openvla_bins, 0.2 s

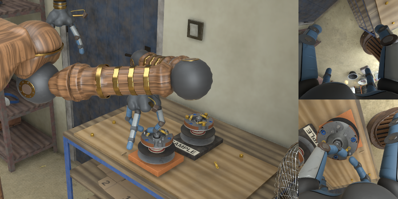R -15 122 1526, 4 91 41, -93 -12 36, 14, tips 0 -17 162, 143 0 160, 0 16 163, -146 0 158. L -403 -248 1863, -2 90 43, 87 23 -44, 195, tips 0 110 179, 110 0 179, 0 -110 179, -110 0 179. Camera 900, 2 -90 -43

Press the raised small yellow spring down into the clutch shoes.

130 127 127 128 128 128 47 128 129 128 128 128 128 128 128 128 128 128 128 128 128 128 128 128 128 255 128 128 128 128 128 128 128 128 128 128 128 128
